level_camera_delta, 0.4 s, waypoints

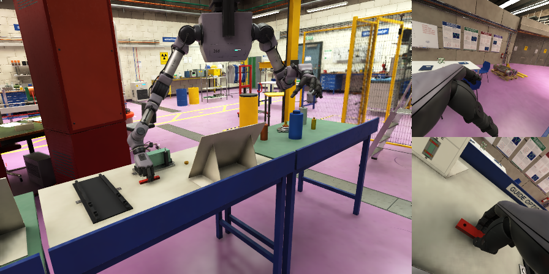R -321 553 1167, 0 100 0, 55 0 -83, 16, tips 14 33 124, 22 64 125, 5 64 125, -11 40 59, -27 38 54. L 437 142 1128, -58 66 -48, -44 24 87, 96, tips 15 12 123, 26 -105 124, 5 -106 125, -16 -106 122, -40 -102 103. Base. Camera 569, -1 28 96, 100 4 0

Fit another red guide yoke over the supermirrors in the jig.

R500465501501500501486t506534484i499482493m500482492r500501497l500501498 L500500500499500500500t500500500i500500500m500500500l500500500 B500500500
